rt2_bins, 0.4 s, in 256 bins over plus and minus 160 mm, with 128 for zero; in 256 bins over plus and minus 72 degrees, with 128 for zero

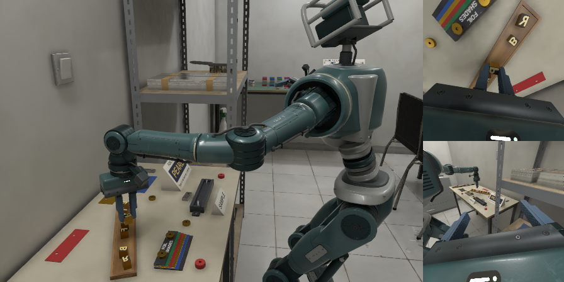R 331 -311 286, 30 95 -7, 93 -28 26, 110. L 398 636 86, 2 0 -100, 43 90 1, 20. Base. Camera -199 1143 534, 52 -79 -31, -84 -55 -1

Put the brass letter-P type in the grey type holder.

0 128 128 128 128 128 128 0 127 88 130 129 128 69 231 128 128 128
